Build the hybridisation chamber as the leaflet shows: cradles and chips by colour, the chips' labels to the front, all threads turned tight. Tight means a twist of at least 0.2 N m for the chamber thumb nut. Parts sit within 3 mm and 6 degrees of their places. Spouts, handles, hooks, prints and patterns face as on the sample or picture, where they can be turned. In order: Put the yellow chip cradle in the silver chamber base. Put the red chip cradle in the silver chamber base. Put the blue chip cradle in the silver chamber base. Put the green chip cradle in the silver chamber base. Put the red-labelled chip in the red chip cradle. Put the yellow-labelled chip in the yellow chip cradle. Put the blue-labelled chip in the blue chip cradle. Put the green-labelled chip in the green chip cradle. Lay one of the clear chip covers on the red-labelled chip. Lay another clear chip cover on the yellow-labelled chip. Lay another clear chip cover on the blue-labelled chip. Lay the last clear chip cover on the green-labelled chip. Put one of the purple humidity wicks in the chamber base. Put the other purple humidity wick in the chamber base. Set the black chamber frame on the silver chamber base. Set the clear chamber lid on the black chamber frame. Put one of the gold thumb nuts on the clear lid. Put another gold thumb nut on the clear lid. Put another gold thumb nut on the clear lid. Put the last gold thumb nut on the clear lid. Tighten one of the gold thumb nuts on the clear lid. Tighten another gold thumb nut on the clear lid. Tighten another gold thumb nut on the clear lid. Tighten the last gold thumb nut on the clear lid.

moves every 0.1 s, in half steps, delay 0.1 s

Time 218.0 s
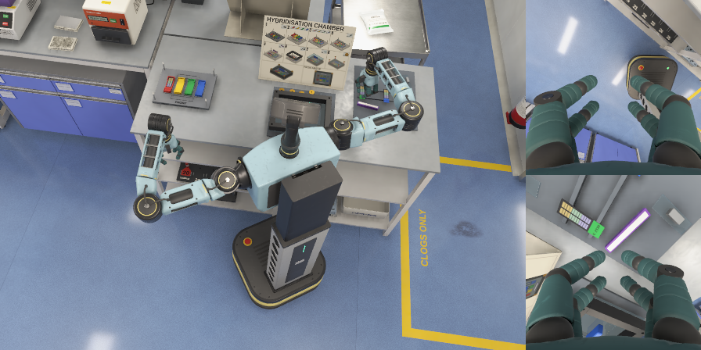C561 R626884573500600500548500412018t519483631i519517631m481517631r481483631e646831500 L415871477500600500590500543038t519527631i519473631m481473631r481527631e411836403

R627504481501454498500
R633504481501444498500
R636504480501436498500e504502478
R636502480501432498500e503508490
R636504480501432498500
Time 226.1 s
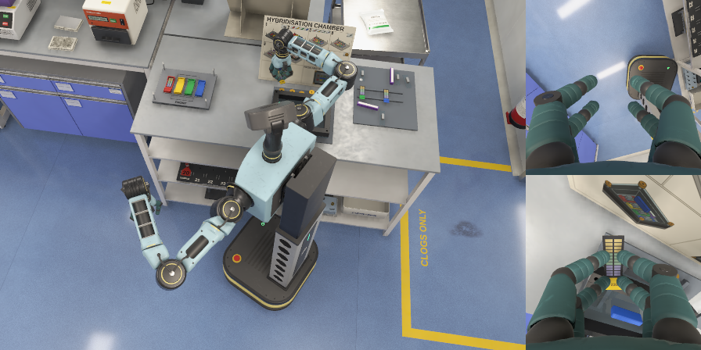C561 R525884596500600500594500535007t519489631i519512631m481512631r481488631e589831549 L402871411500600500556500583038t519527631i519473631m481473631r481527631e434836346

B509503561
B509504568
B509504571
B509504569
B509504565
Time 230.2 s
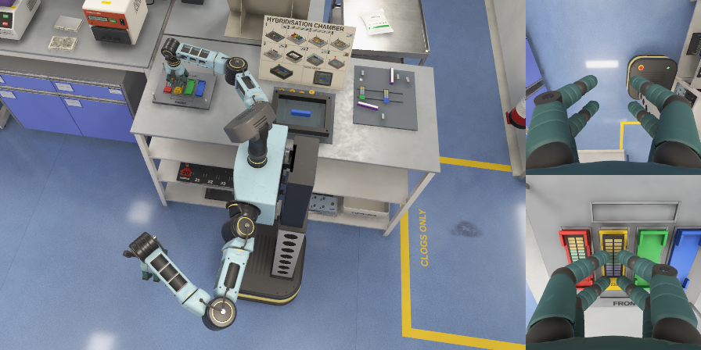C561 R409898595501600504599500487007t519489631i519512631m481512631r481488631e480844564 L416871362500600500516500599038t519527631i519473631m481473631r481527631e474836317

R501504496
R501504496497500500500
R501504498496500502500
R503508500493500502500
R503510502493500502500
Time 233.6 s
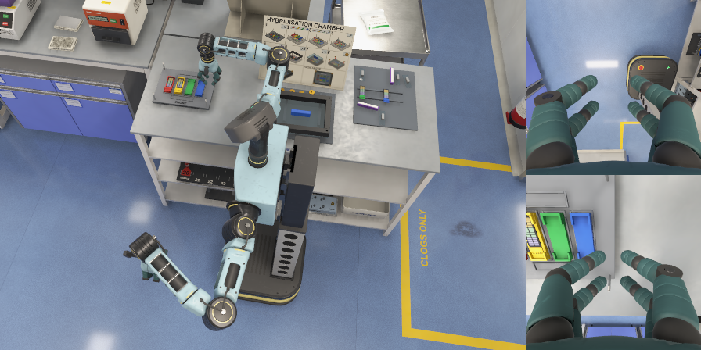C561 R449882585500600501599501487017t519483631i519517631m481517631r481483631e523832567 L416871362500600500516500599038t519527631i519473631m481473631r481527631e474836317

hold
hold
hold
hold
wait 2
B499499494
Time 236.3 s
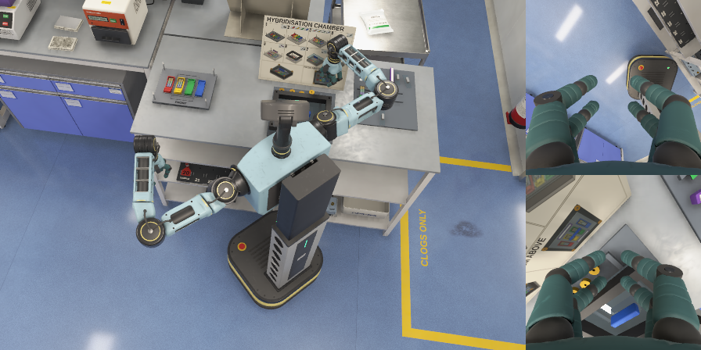C561 R586884589500600500562500422017t519483631i519517631m481517631r481483631e627831524 L405871455500600500580500559038t519527631i519473631m481473631r481527631e415836381

hold
hold
hold
hold
hold
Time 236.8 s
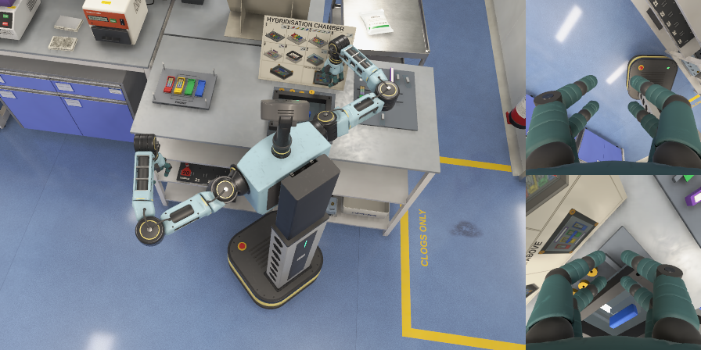C561 R586883588500600500562500421017t519483631i519517631m481517631r481483631e627831523 L405871455500600500581500559038t519527631i519473631m481473631r481527631e415836382

hold
R517500498
R538500496
R571500496500492500500
R596502495500482500500
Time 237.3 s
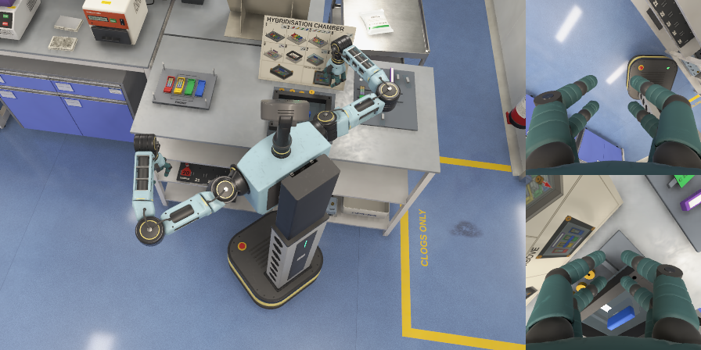C561 R590884588500600500562500421017t519483631i519517631m481517631r481483631e628831522 L405871455500600500581500559038t519527631i519473631m481473631r481527631e415836382

R618502497500470500500
R631504496500460500500
R639504495500454500500
R639504495501448498500e511502468
R640504494501444498500e508504476
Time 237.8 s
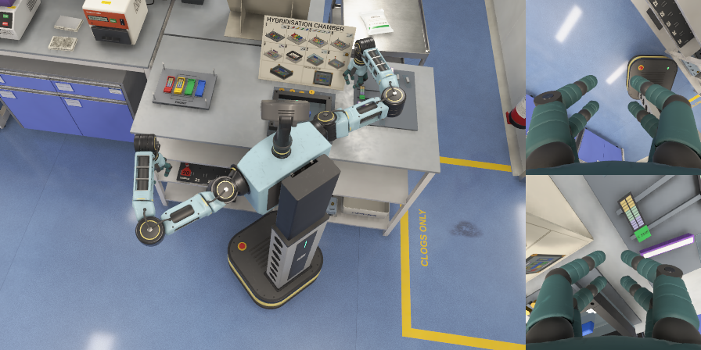C561 R616885588499600500580500439017t519483631i519517631m481517631r481483631e631828514 L405871455500600500581500559038t519527631i519473631m481473631r481527631e415836382

R640504494501444498500
R642504495501446498500
R636510496501448498500
R622526495501456498500
R602540495500464497500
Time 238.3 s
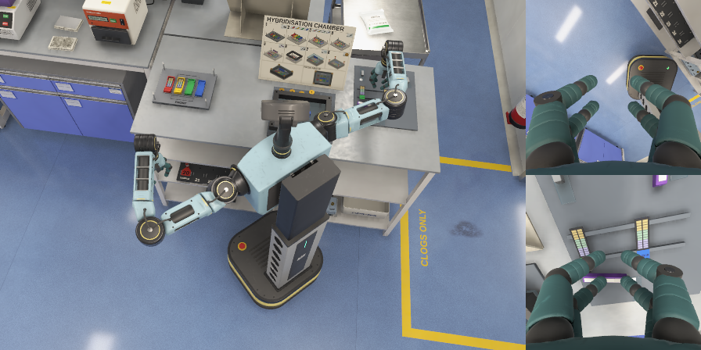C561 R646886587499600500597501475017t519483631i519517631m481517631r481483631e632829512 L406871455500600500581500559038t519527631i519473631m481473631r481527631e415836382

R567548498500476497500
R534544498
R510530500
hold
hold
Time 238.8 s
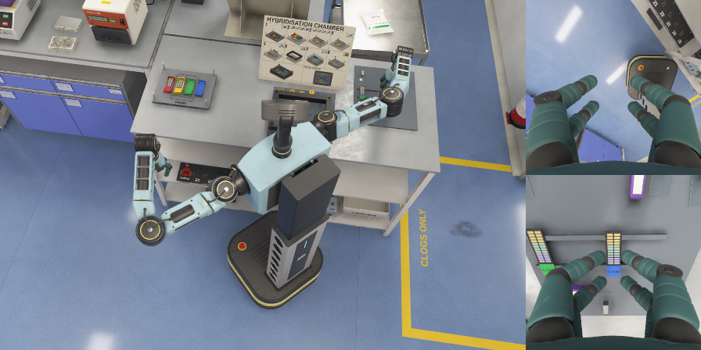C561 R657895587500600499599500488017t519483631i519517631m481517631r481483631e631831516 L406871455500600500581500559038t519527631i519473631m481473631r481527631e415836382

hold
hold
R501508496
R501520496
R501532496
R501536496
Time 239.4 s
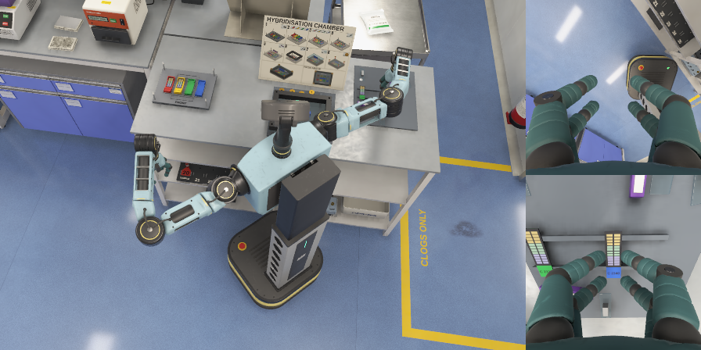C561 R657897587500600500599500488017t519483631i519517631m481517631r481483631e631831516 L406871455500600500581500559038t519527631i519473631m481473631r481527631e415836382

R500534497
R500528497
R501518498
hold
hold
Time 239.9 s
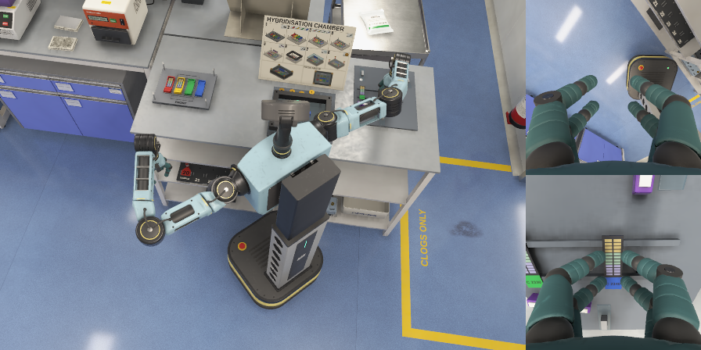C561 R657904587500600499599500488017t519483631i519517631m481517631r481483631e630832517 L406871455500600500581500559038t519527631i519473631m481473631r481527631e415836382

R500500497t500504500i500494500m500496500r500504500
hold
Rt500504500m500496500
Rt500505500i500494499m500495500r500504500
Ri500494499r500504500
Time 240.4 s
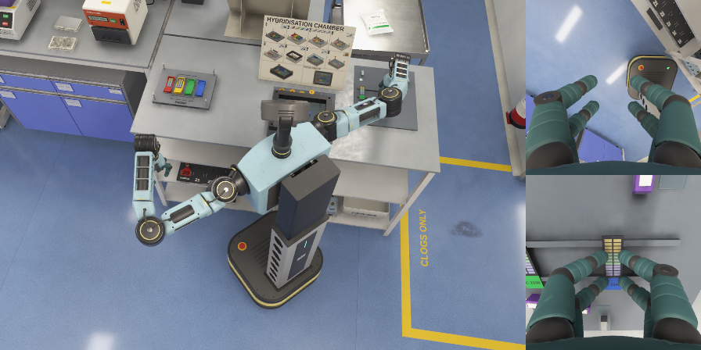C561 R657904587500600500599500488009t519487631i519513632m481513631r481486631e630832517 L405871455500600500581500559038t519527631i519473631m481473631r481527631e415836382

Rt500500501i500494499m500495500r500504500
Rt500501500i500498499m500499500r500501500
Rt500504498i500493497m500494498r500505498
Rt500506497i500491496m500492496r500508496
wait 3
R500494500
R500482500
R500464500e503502492
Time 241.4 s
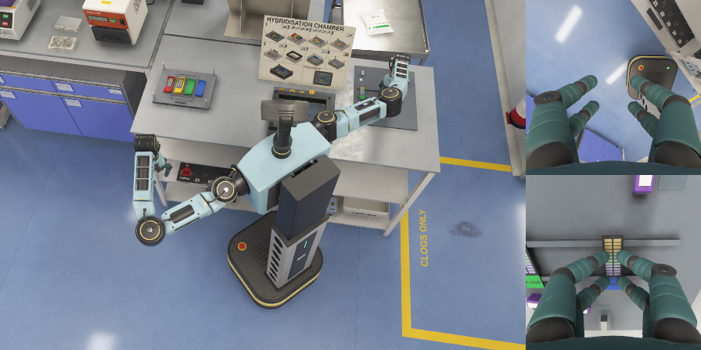C561 R657903587500600500599500488007t519488631i519511631m481511631r481488631e630832517 L405871455500600500581500559038t519527631i519473631m481473631r481527631e415836382

R497446498
R492424497
R481410495
R449416494
R413434492
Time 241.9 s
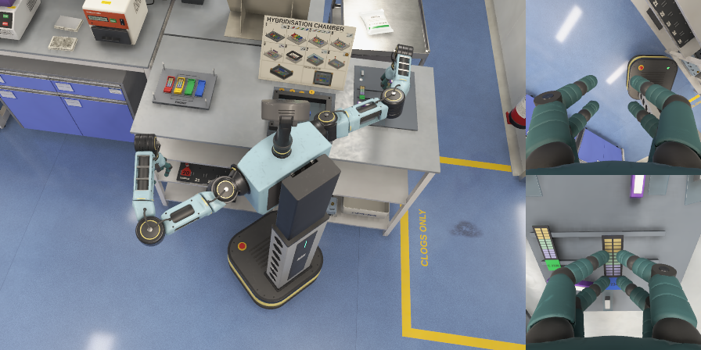C561 R655890587500600500599500488007t519488631i519511631m481511631r481488631e631830515 L406871455500600500581500559038t519527631i519473631m481473631r481527631e415836382

R387458490
R374476487
R367488487e505498481
R367492487
R367492487
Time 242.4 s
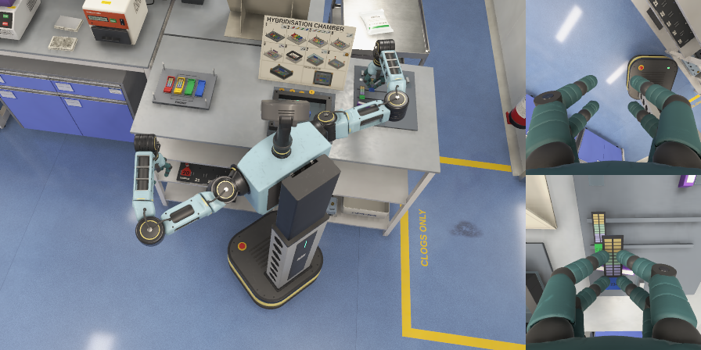C561 R631882585501600500599499488007t519488631i519511631m481511631r481488631e633827508 L405871455500600500581500559038t519527631i519473631m481473631r481527631e415836382

R370494486
R377498487
R390502489
R419508491
R448514493
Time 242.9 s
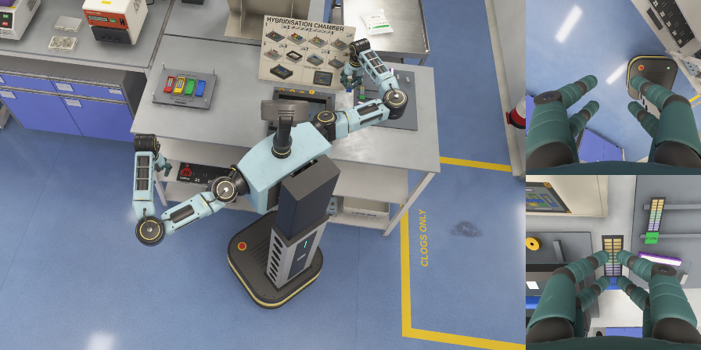C561 R605882583501600500599499488007t519488631i519511631m481511631r481488631e632827511 L405871455500600500581500559038t519527631i519473631m481473631r481527631e415836382

R474514495500500503500
hold
R497502498
hold
hold
B503502505
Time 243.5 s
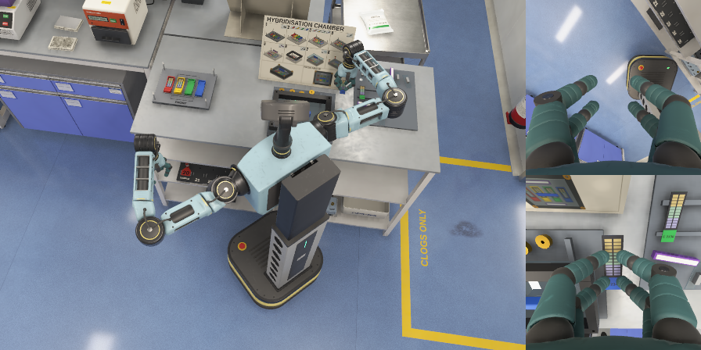C561 R600884582500600500599500488007t519488631i519511631m481511631r481488631e632827512 L405871455500600500581500559038t519527631i519473631m481473631r481527631e415836382

B511510518
B521520535
B529528550
B534533558
B535533558
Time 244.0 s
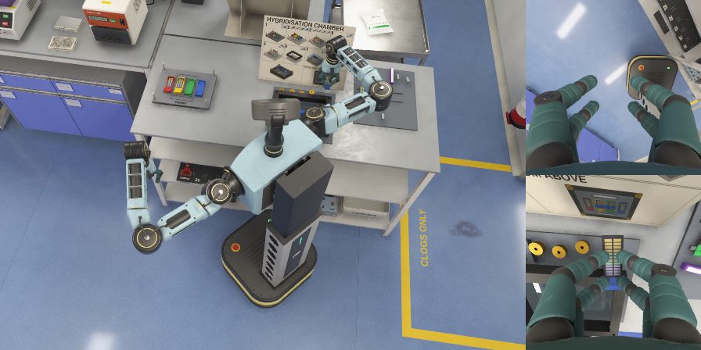C561 R577884590499600500600501498007t519488631i519511631m481511631r481488631e613827524 L395871445499600500575501566038t519527631i519473631m481473631r481527631e410836373

B530529551
B522521538
B511511520
hold
hold
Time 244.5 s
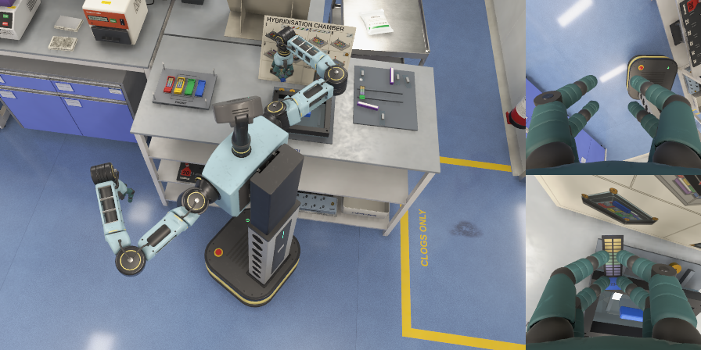C561 R530883598501600500599499514007t519488631i519511631m481511631r481488631e580827539 L374872425501600500563500578038t519527631i519473631m481473631r481527631e404836357

hold
hold
hold
hold
hold
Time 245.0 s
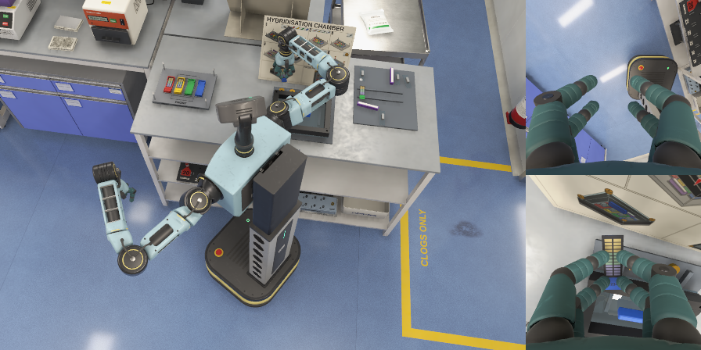C561 R531884598500600500599500514007t519488631i519511631m481511631r481488631e580827539 L376871426500600500563500578038t519527631i519473631m481473631r481527631e404836357

hold
hold
hold
hold
R491498498
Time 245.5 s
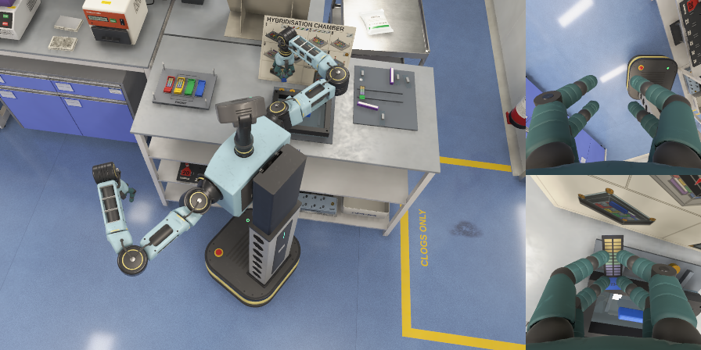C561 R532884598500600500599500514007t519488631i519511631m481511631r481488631e580827539 L376871425500600500563500578038t519527631i519473631m481473631r481527631e404836357

R480500497
R461500495
R439500494500502500500
R413500492500504500500
R390502489500506500500
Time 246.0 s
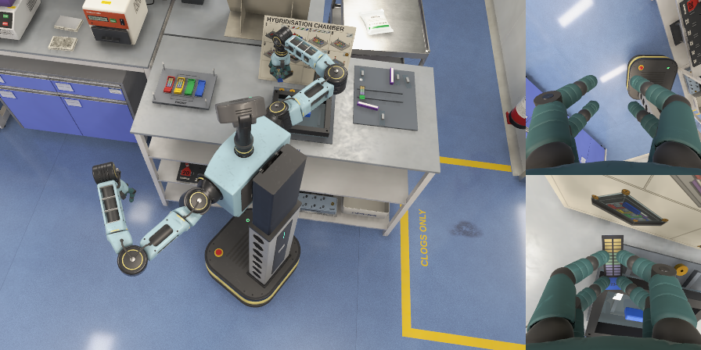C561 R524884598500600500599500514007t519488631i519511631m481511631r481488631e576829544 L376871425500600500563500578038t519527631i519473631m481473631r481527631e404836357

R376504488500510500500
R367504487500512503500
R367502487500512503500
R365502485500512503500
R365502485500512500500
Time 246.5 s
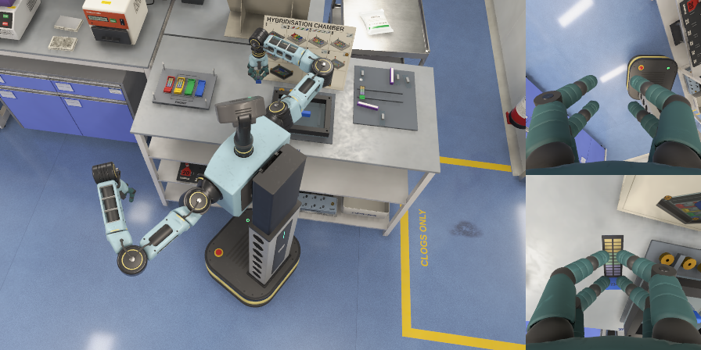C561 R500885596500600500600500507007t519488631i519511631m481511631r481488631e565834556 L376871426500600500563500578038t519527631i519473631m481473631r481527631e404836357

R364502487500514500500
R364502487502514501500
R365502485502514501500e381520538
R367502487502514501500e378514528
R367502487502514501500
